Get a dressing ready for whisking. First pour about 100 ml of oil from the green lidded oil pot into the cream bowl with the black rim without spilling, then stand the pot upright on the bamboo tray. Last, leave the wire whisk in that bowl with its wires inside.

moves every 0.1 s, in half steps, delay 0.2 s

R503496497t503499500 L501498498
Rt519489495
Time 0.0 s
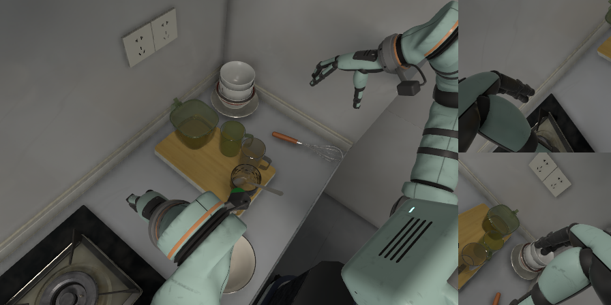C558 R562601354500600500420500560081t513490603i518589604m503590605e637601361 L481616288500600500580500440081t513510603i518411604m503410605e490598204

Rt518486493
Rt518488492 L503496497
Rt518494492
Rt517496493
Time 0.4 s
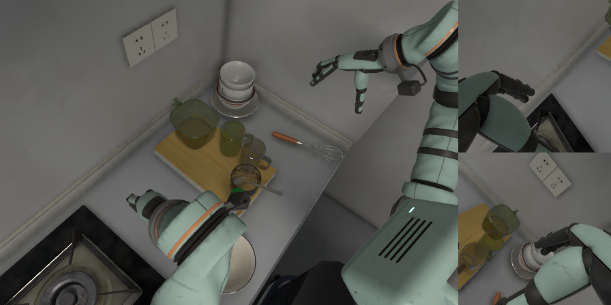C558 R563601354500600500420500560081t529481599i518589604m503590605e637601361 L480616288500600500580500440081t513510603i518411604m503410605e490598204

R501498498t514499495
Rt513500495
Rt515499491
Rt516498489
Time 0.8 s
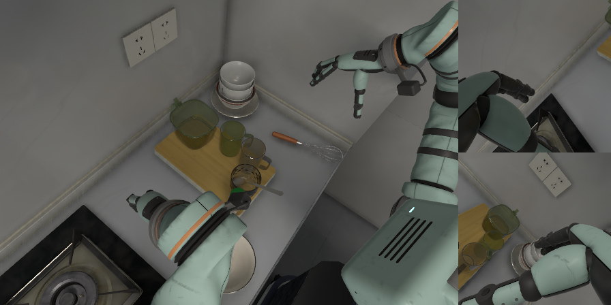C558 R563601354500600500420500560081t549480593i518589604m503590605e637601361 L481616288500600500580500440081t513510603i518411604m503410605e490598204

Rt516499488
Rt514501489
Rt514502487
Rt513502486
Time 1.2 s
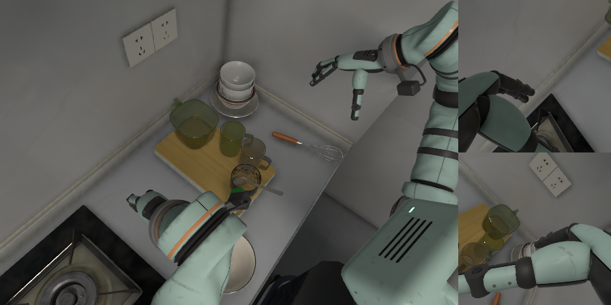C558 R563601354500600500420500560081t569482583i518589604m503590605e637601361 L481616288500600500580500440081t513510603i518411604m503410605e490598204

Rt512503486
Rt510504487
R502494494t509505487
Rt508505488
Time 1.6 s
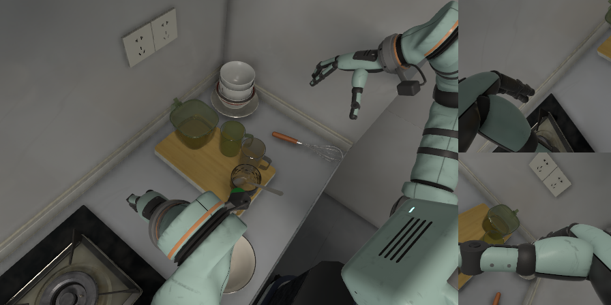C558 R563601354500600500420500560081t585486566i518589604m503590605e637601361 L481616288500600500580500440081t513510603i518411604m503410605e490598204

Rt507505490
Rt506505490
R501496498t506505487
Rt506505484
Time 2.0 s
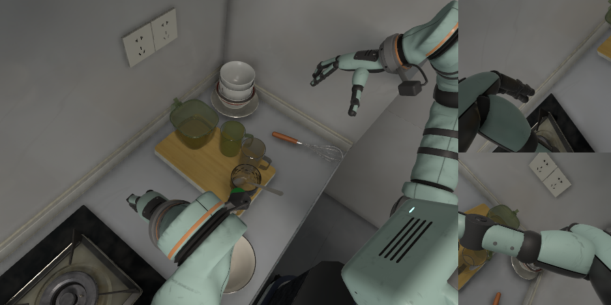C558 R563601354500600500420500560081t595493553i518589604m503590605e637601361 L481616288500600500580500440081t513510603i518411604m503410605e490598204

R490500500t505506483
R475506502500500503500t503504485e475506511
R452512505499500504500
R432516507499500504500
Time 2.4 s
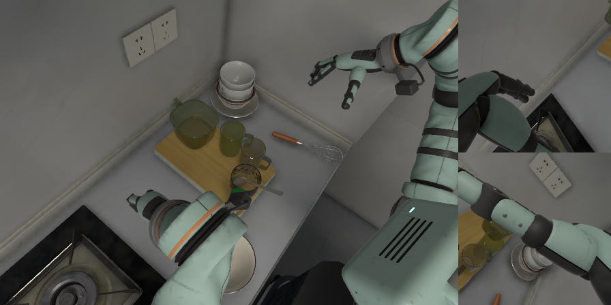C558 R561601354500600500420500560073t602504536i518589604m503590605e636601361 L481616288500600500580500440081t513510603i518411604m503410605e490598204

R415520505499500507500
R404522506498502509500
R398524507498502509500
R400524508500500510500
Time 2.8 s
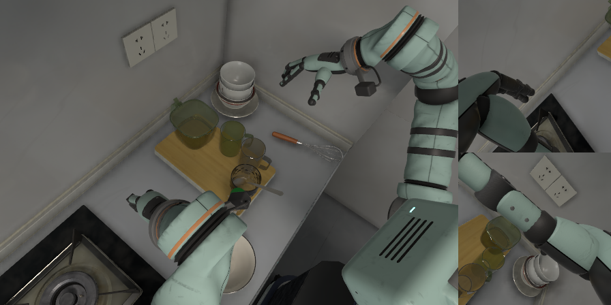C558 R544605356496600499421498561073t603504528i518589604m503590605e627601364 L481616288500600500580500440081t513510603i518411604m503410605e490598204

R406530513500500510500
R415536521498500509500
R428544534500500510500
R441554547500502510500
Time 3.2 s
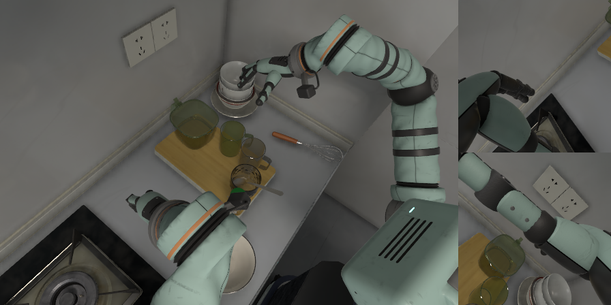C558 R522612359491600497421495561074t603504528i518589604m503590605e611602364 L480616288500600500580500440081t513510603i518411604m503410605e490598204

R451562556500502510500
R458568561500500510500
R462572565498500509500
R462572565498502509500
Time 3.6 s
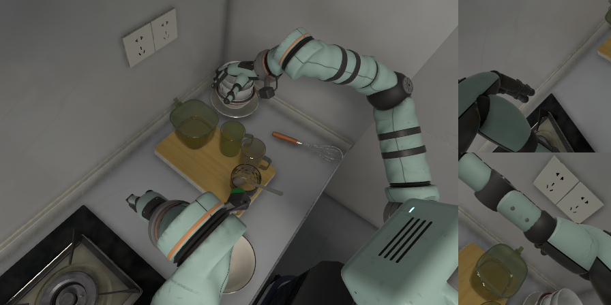C558 R508627372485599495422491562074t603504528i518589604m503590605e603613368 L481616288500600500580500440081t513510603i518411604m503410605e490598204

R459570565500502510500
R459570565500500510500
R461570563500500510500
R462570559501502508500
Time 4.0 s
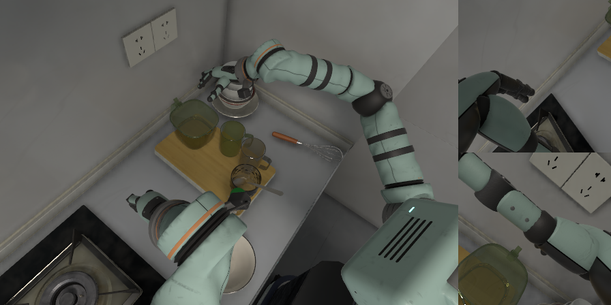C558 R498643387479598494423488562074t603504528i518589604m503590605e598623372 L481616288500600500580500440081t513510603i518411604m503410605e490598204

R463564555499502507500e463538495
R465558546499502507500
R469548534501502508500
R475540524
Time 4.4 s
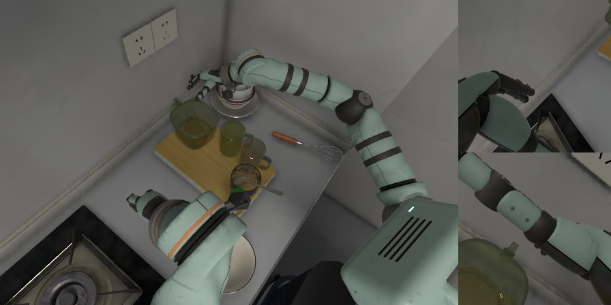C558 R491657398475597492424485563074t603504528i518589604m503590605e593630372 L481616288500600500580500440081t513510603i518411604m503410605e490598204

R486524514
R492512506500500503500
R496504502
hold
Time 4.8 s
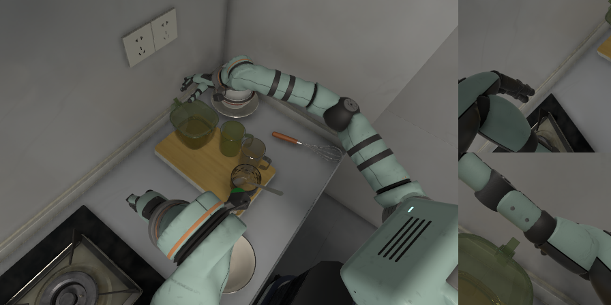C558 R485665403472596492425483564074t603504528i518589604m503590605e586636370 L481616288500600500580500440081t513510603i518411604m503410605e490598204

hold
hold
R503502497
R501508498
R501518498
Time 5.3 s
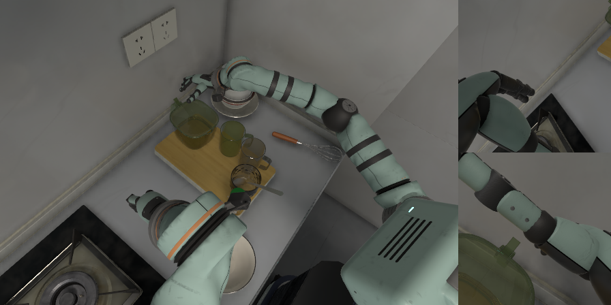C558 R485666403472596492425483564074t603504528i518589604m503590605e586637370 L481616288500600500580500440081t513510603i518411604m503410605e490598204

R500528497
R500536497
R497540497
R494534495502498501500
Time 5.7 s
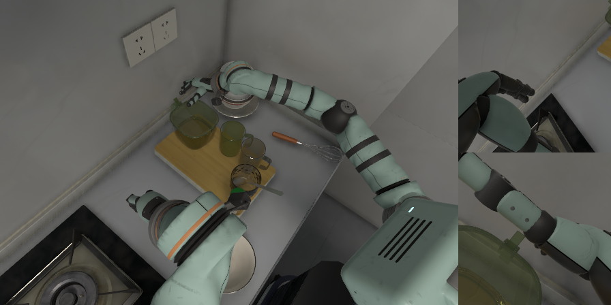C558 R484670403472596492425483564074t603504528i518589604m503590605e586639370 L481616288500600500580500440081t513510603i518411604m503410605e490598204

R492526491
R487516484502494501500
R484508479501486498500
R479500475503480497500
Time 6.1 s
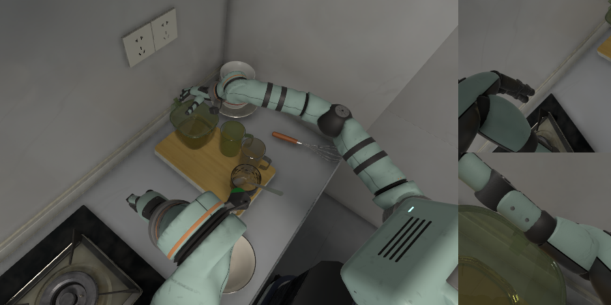C558 R483678403471596493424482563074t603504528i518589604m503590605e585643370 L481616288500600500580500440081t513510603i518411604m503410605e490598204

R476498470505474497500
R477496468507470498500
R481496466506468499500
R484496463504468498500
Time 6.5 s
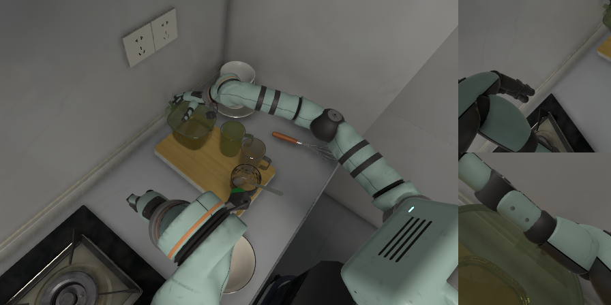C558 R477680397475596491414482548074t603504528i518589604m503590605e578646366 L481616288500600500580500440081t513510603i518411604m503410605e490598204

R486496463504470498500
R492496465506472499500
R495496468506476499500
R498496477504484498500
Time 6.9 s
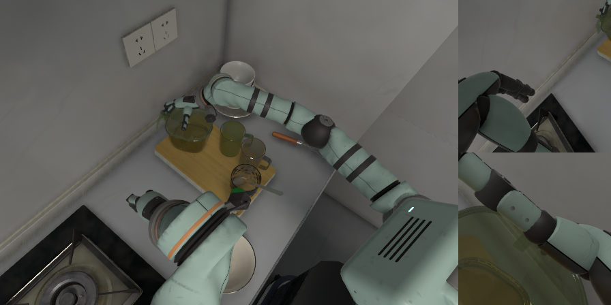C558 R473680390478597488406482528074t603504528i518589604m503590605e573647363 L481616288500600500580500440081t513510603i518411604m503410605e490598204

R500496484501490498500
R503496490500494500500
hold
hold
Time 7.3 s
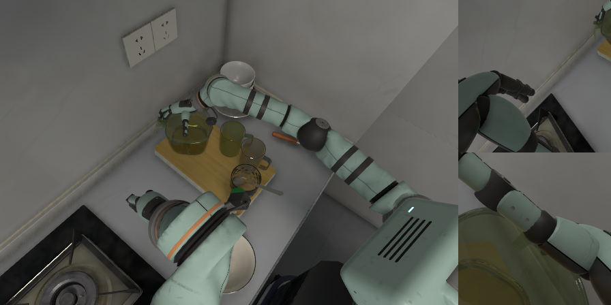C558 R472680386481597488403483514074t603504528i518589604m503590605e571648361 L480616288500600500580500440081t513510603i518411604m503410605e490598204

hold
hold
R505496497
R508496496
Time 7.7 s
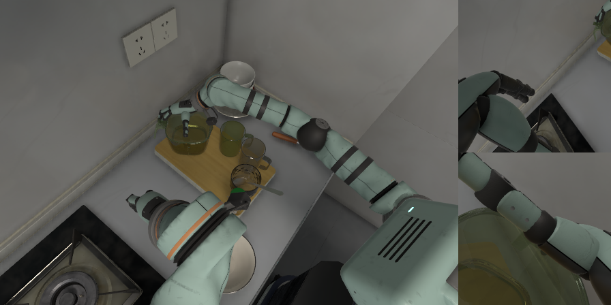C558 R472680385481597488402483513074t603504528i518589604m503590605e571648361 L480616288500600500580500440081t513510603i518411604m503410605e490598204

hold
hold
hold
R504496493502496501500
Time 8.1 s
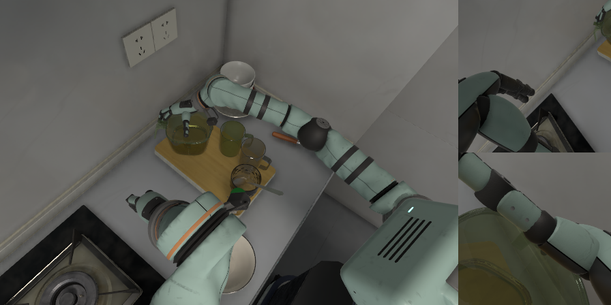C558 R472680385481597488402483513074t603504528i518590604m503590605e571648361 L480616288500600500580500440081t513510603i518411604m503410605e490598204

R502496488502492501500
R502496481503484500500
R503496474504478501500
R504496467504472501500
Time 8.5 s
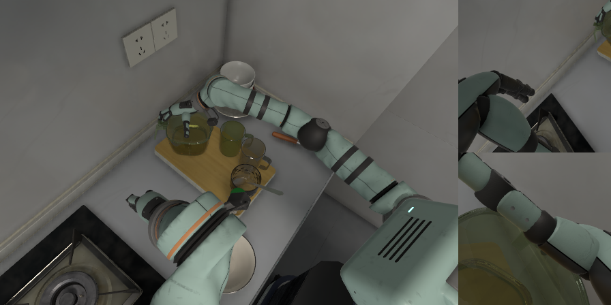C558 R472680384481598488402482509074t603504528i518590604m503590605e571648361 L481616288500600500580500440081t513510603i518411604m503410605e490598204

R505496465504468501500
R508496465504468501500
R512496463506468499500
R512496466503470500500
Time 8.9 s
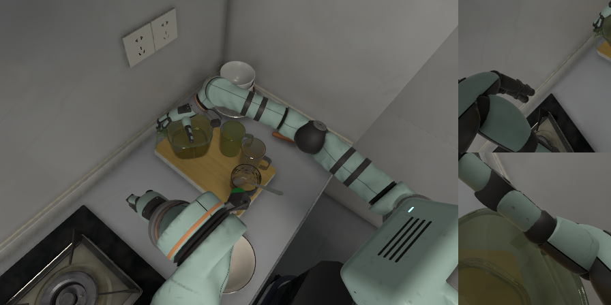C558 R472680378483598488403482487074t603504528i518589604m503590605e568649359 L480616288500600500580500440081t513510603i518411604m503410605e490598204

R513496472503476500500
R511498480503482500500
R509498486502488501500
hold
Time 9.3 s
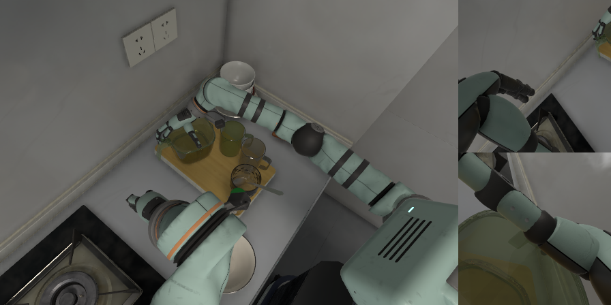C558 R474680372486598487407483468074t603504528i518589604m503590605e567649358 L480616288500600500580500440081t513510603i518411604m503410605e490598204

hold
hold
R505496497 Lt504498501i500498499
Lt528480501i501489495m500493499
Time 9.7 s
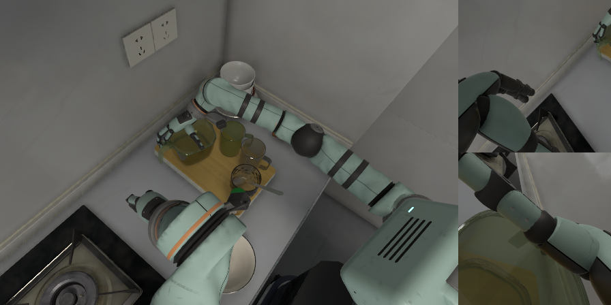C558 R474680371486598487409482463074t603504528i518590604m503590605e567650357 L480616288500600500580500440081t513510603i518411604m503410605e490598204

Lt548454491i502481490m500482495
Lt545432474i504472480m500473490
Lt514425461m500474487
Lt488442467m500479486
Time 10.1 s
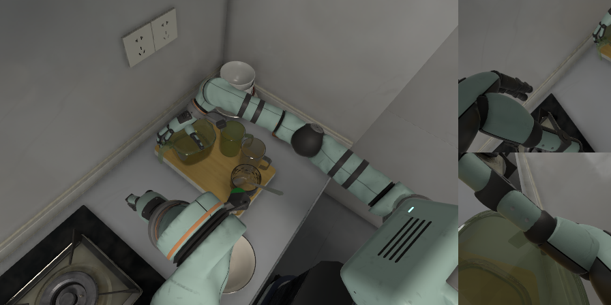C558 R474680371486598487409482463074t603504528i518590604m503590605e567649357 L480616288500600500580500440072t551483601i519398598m503398603e490598204

hold
Lt491490494i501499499m500496496
Lt496498499i500513507m500508505
Lt501502502i498533510m501528513
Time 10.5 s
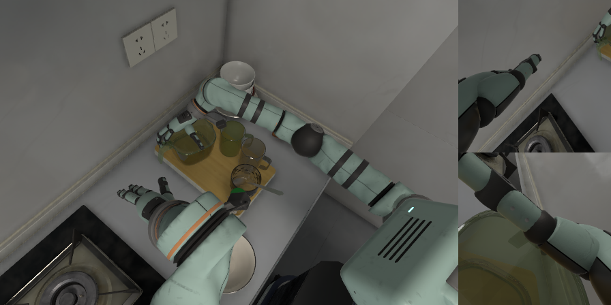C558 R474680371486598487409482463074t603504528i518590604m503590605e567649357 L480616288500600500580500440026t554417564i522383586m503374588e490598204

Lt502503503i498542503m501545508
Lt503504503i498532496m501541500
Lt503503501i499516494m500526495
Li500506497
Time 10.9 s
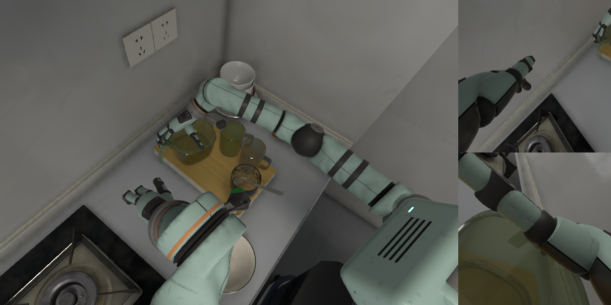C558 R474680371486598487409482463074t603504528i518590604m503590605e567649357 L480616288500600500580500440000t552417565i520414596m504401600e490598204

Lt501501500i500504497m500506497
hold
R505494497 L500500503501500498500i500501499
R505488497 L498504509504498495500
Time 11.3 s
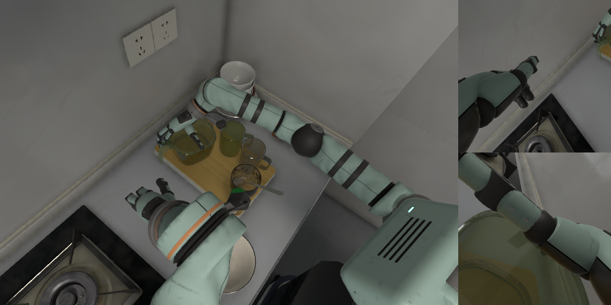C558 R474680371486598487409482463074t603504528i518590604m503590605e567649357 L480616288500600500580500440000t554420566i519432589m504428594e490598204

R504476498 L495510519509494492500
R504464498 L492518532514490486500
R507456498 L488524542518488481500
R508446499 L485530550522486479500
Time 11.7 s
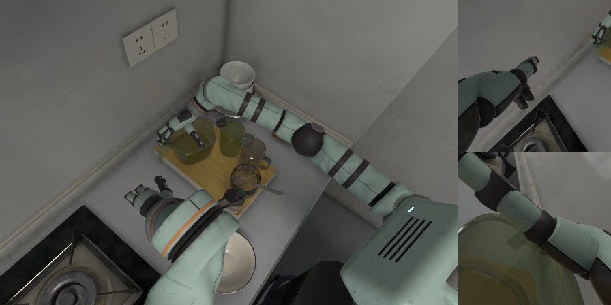C558 R474676371486598487409482463074t603504528i518589604m503590605e566647357 L479618292505600505581498442000t554420567i519432588m504429593e488600206

R514440501501502498500 L484534554525486476500
R527436504504506495500e514464511 L483536556525486476500
R544436510504510493500e537470528 L483536556525484476500
R563442518504512493500e551476539 L484534557526484475500
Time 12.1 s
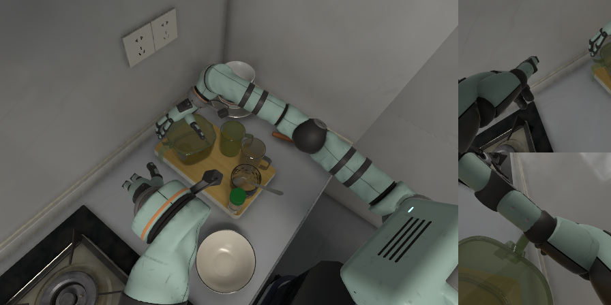C558 R475667371487598488409483463074t603504528i518589604m503590605e566642356 L477625302519596519586493449000t554420567i519432588m504429593e485604210

R575448528505512494500 L486534558526484475500
R582456536506514492500 L485536555526484478500
R583464540505514491500 L483538556526484478500
R585464542503514490500 L483538556526484475500
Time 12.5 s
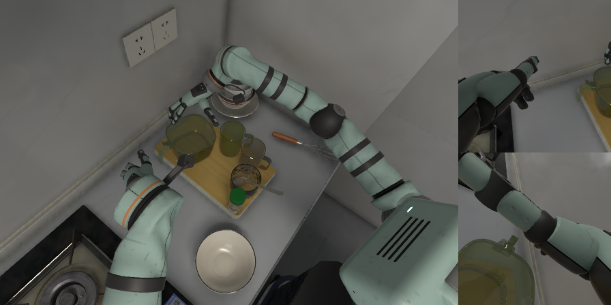C558 R487654376490599493405489471074t603504528i518589604m503590605e579636366 L473633316533586539589485458000t554420567i519432588m504429593e482611215

R581468541505512491500 L484536557526484475500
R572472536505510491500 L485536555526484475500
R556476526504510493500 L485538555526484475500
R537482515502506494500 L484538557526484475500
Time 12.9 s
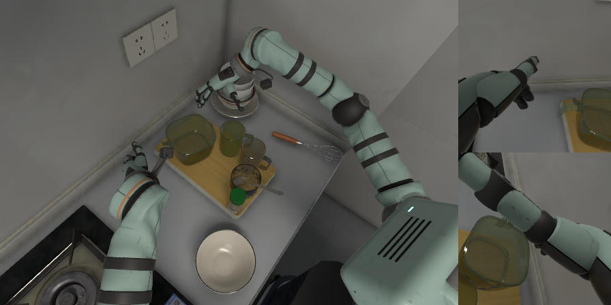C558 R505647385496600498402496481074t603504528i518589604m503590605e593632372 L469641329542570558590475465000t554420567i519432588m504429593e479619221

R522490508501502496500 L483538556526484475500
L484538554525484476500
L485538555525482476500
L487538557526482475500
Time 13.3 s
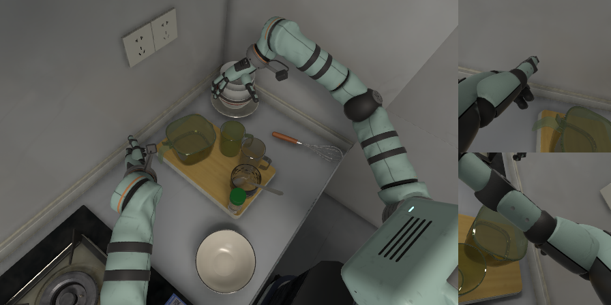C558 R514644390500600500401500486074t603504528i518589604m503590605e600630374 L465650344546546576588462470000t554420567i519432588m504429593e478631231

L488538555526484478500
L488540552525484479500
L492544545521486481500e519544549
R501496498 L498548534514490486500
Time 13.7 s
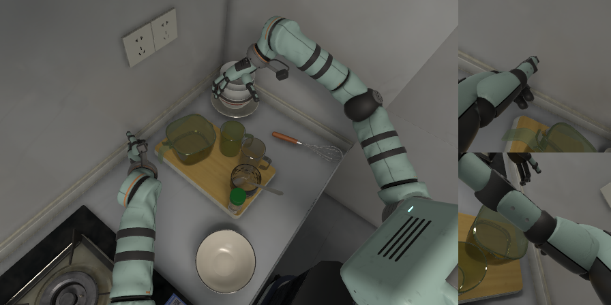C558 R514644390501600500401501486074t603504528i518589604m503590605e600630374 L462657356543526586584453472000t554420567i519432588m504429593e479639238

L503548521509494492500
L507546511505496497500
L507538504
L508524499
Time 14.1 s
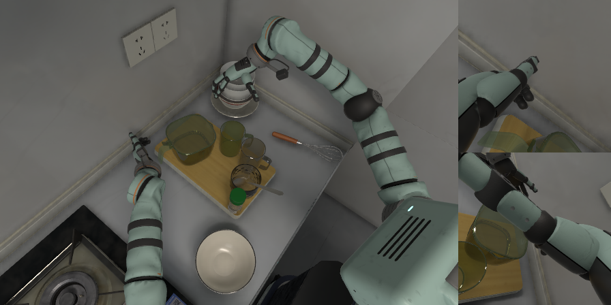C558 R514644391501600500401501486074t603504528i518589604m503590605e599630374 L461668365539511591580447472000t554420567i519432588m504429593e482647246

L507512498
L505502497
hold
hold
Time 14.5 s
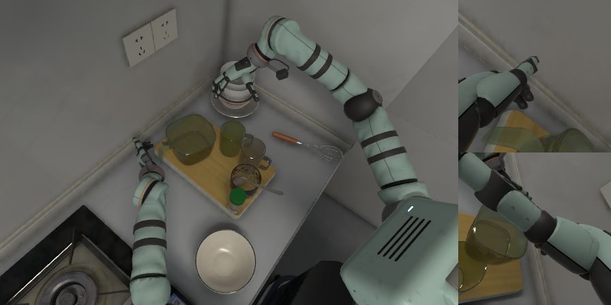C558 R514644390501600500401501486074t603504528i518589604m503590605e599630374 L461675366538510592580447473000t554420567i519432588m504429593e483651248

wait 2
R498496496 L506494492
L508492491
L508494491
hold
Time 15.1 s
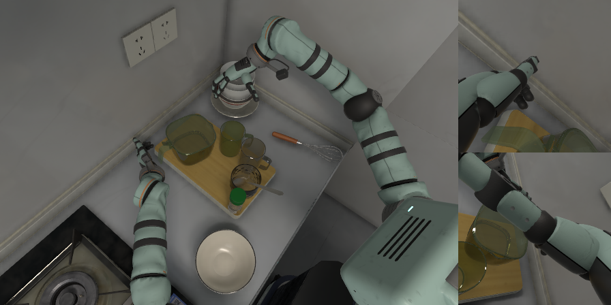C558 R514644390501600500401501486074t603504528i518589604m503590605e599630374 L461675366538511592580447473000t554420567i519432588m504429593e483651248

hold
L504496495
hold
L505500497
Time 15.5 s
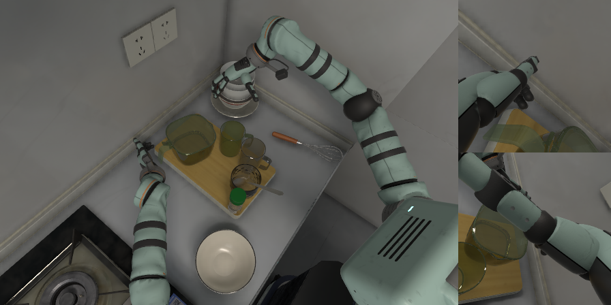C558 R514644390501600500401501486074t603504528i518589604m503590605e599630374 L462674365538511592580447473000t554420567i519432588m504429593e483650247

L508504499
L513510500500502500500
L516516503
L519520505500502500500
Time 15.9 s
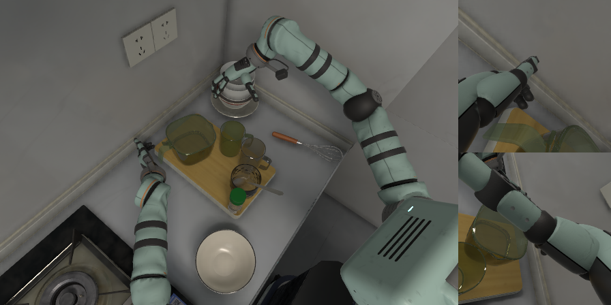C558 R514644390501600500401501486074t603504528i518589604m503590605e599630374 L462675366539511592580447472000t554420567i519432588m504429593e483651247

L521522507498502499500
L522518508498502499500
L522512508500502500500
L521506507
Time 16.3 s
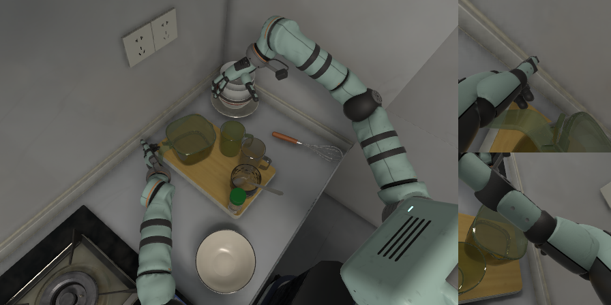C558 R514644390501600500401501486074t603504528i518589604m503590605e599630374 L466681369541511591579446471000t554420567i519432588m504429593e485654250

L517500504
L514498501
L511498499
L508496496
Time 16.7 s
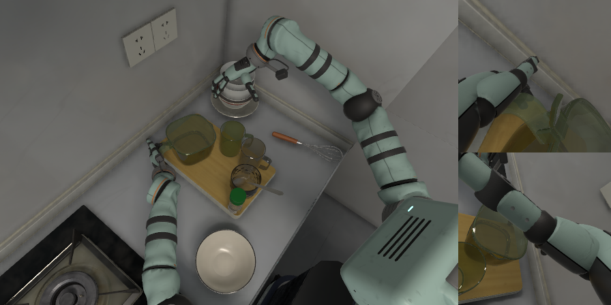C558 R514644390501600500401501486074t603504528i518589604m503590605e599630374 L469682371541511591579446471000t554420567i519432588m504429593e486655252

L507496495
hold
hold
hold
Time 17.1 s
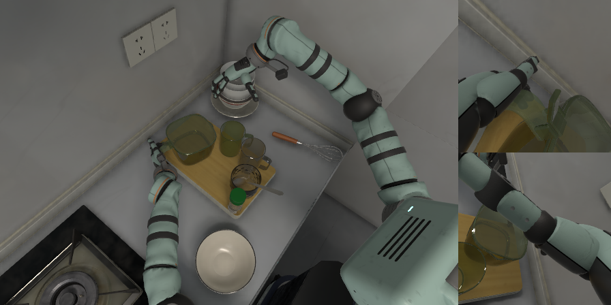C558 R514644390501600500401501486074t603504528i518589604m503590605e599630374 L470683371541511591579446471000t554420567i519432588m504429593e487656252

hold
L507496495
hold
hold
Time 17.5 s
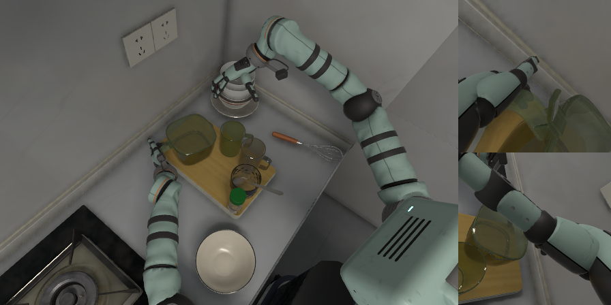C558 R514644390501600500401501486074t603504528i518589604m503590605e599630374 L470683371541511590579446471000t554420567i519432588m504429593e487656252

Li500507497m500507497
Li499511494m500512494
Li499510494m500512493
Li500509493m500499501
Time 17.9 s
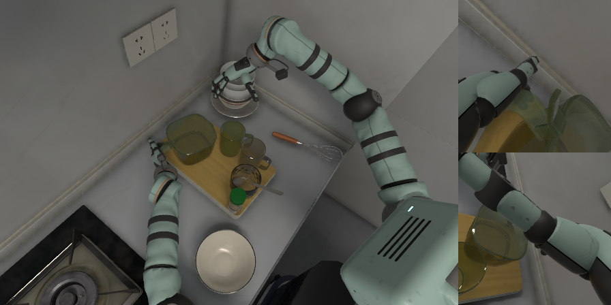C558 R514644390501600500401501486074t603504528i518589604m503590605e599630374 L470683371541511590579446471000t554420567i519436587m504433591e487656252

Li500508492
Li500507492
Li500506492
Li500505491
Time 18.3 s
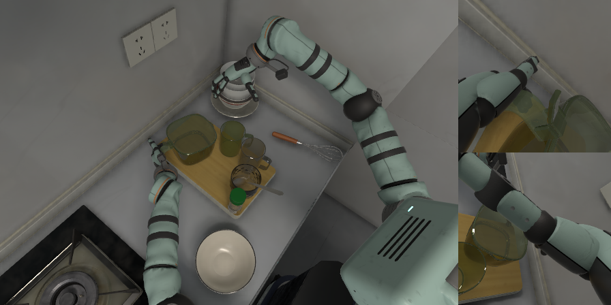C558 R514644390501600500401501486074t603504528i518589604m503590605e599630374 L470683371541511590579446471000t554420567i519449576m504435591e487656252

Li500505491
Li500505491
Li500505491
Li500502498m500503498
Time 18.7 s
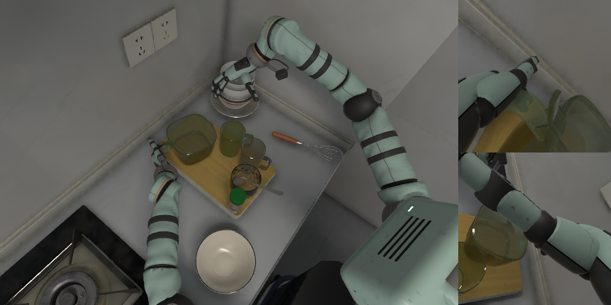C558 R514644390501600500401501486074t603504528i518589604m503590605e599630374 L470683371541511591579446471000t554420567i519456565m504435591e487656252

Lt499500500i500500499m500505497
Lt497499500i500500499m500506497
Lt495498500m500506496
Lt495497499m500505496
